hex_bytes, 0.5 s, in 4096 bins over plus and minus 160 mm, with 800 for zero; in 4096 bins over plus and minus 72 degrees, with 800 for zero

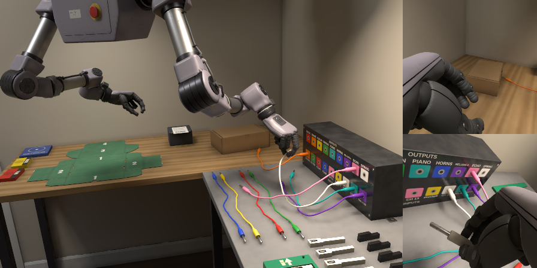R 267 438 1169, 7 100 7, 74 0 -68, 6, tips 15 39 123, 22 61 125, 5 59 124, -12 43 56, -28 40 50. L -287 343 1511, 62 75 -25, -57 21 -79, 22, tips 15 -28 124, 22 -65 125, 5 -66 125, -11 -40 66, -27 -38 59. Base. Camera 596, -2 29 96, 100 6 0

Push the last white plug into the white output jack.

636E677CD7BF7FAB5FFFF800800800800800800800800800800800800800800800800800800800800800C47800800800800800800800800800800800800800800800800800800
